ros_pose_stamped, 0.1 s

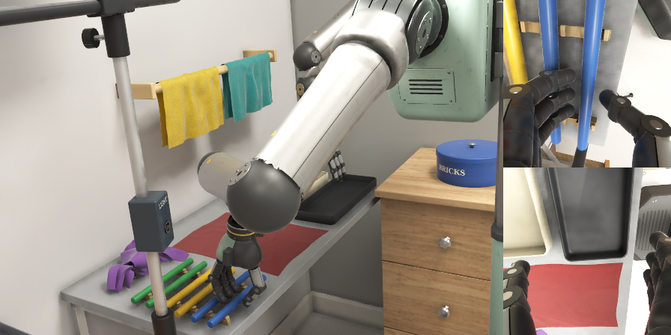R 463 -204 897, 1 0 -100, -100 0 -1, 126, tips 0 -75 145, 23 74 147, 0 74 147, -23 74 147. L 387 298 793, 18 0 -98, -98 -1 -18, 26, tips 0 23 145, 23 -21 147, 0 -21 147, -23 -21 147. Base. Camera -245 1092 1393, 55 -78 -31, -83 -55 -9
right_pose: {position: {x: 0.4626, y: -0.2043, z: 0.8965}, orientation: {x: -0.708, y: 0.706, z: -0.001, w: 0.003}}
right_gripper: {position: 0.1261}
right_thumb: {thumb_x: 0.0000, thumb_y: -0.0753, thumb_z: 0.1451}
right_index: {index_x: 0.0230, index_y: 0.0737, index_z: 0.1467}
right_middle: {middle_x: 0.0000, middle_y: 0.0737, middle_z: 0.1467}
right_ring: {ring_x: -0.0230, ring_y: 0.0736, ring_z: 0.1467}
left_pose: {position: {x: 0.3870, y: 0.2978, z: 0.7931}, orientation: {x: -0.709, y: 0.699, z: -0.064, w: 0.065}}
left_gripper: {position: 0.0262}
left_thumb: {thumb_x: 0.0000, thumb_y: 0.0228, thumb_z: 0.1450}
left_index: {index_x: 0.0230, index_y: -0.0211, index_z: 0.1467}
left_middle: {middle_x: 0.0000, middle_y: -0.0211, middle_z: 0.1467}
left_ring: {ring_x: -0.0230, ring_y: -0.0210, ring_z: 0.1467}
base: {forward: 0.0000, left: 0.0000, turn_left: 0.000}

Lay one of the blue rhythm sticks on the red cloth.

right_pose: {position: {x: 0.4628, y: -0.2043, z: 0.8967}, orientation: {x: -0.708, y: 0.706, z: -0.002, w: 0.004}}
right_index: {index_x: 0.0230, index_y: 0.0736, index_z: 0.1468}
left_pose: {position: {x: 0.3863, y: 0.2978, z: 0.7876}, orientation: {x: -0.709, y: 0.699, z: -0.064, w: 0.064}}
left_gripper: {position: 0.0261}
left_thumb: {thumb_x: 0.0000, thumb_y: 0.0225, thumb_z: 0.1454}
left_index: {index_x: 0.0230, index_y: -0.0209, index_z: 0.1464}
left_middle: {middle_x: 0.0000, middle_y: -0.0209, middle_z: 0.1464}
left_ring: {ring_x: -0.0230, ring_y: -0.0208, ring_z: 0.1464}
base: {forward: -0.0001, left: 0.0000, turn_left: 0.000}
